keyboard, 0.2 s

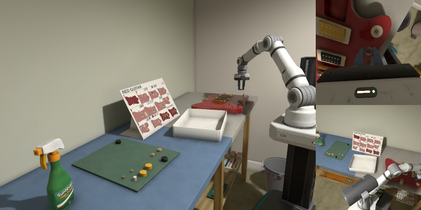R 673 379 1764, 0 100 0, 99 0 -11, 22. Base. Camera 501, -1 26 96, 100 5 0

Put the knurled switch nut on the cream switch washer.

> x6 B -13 0 0.0
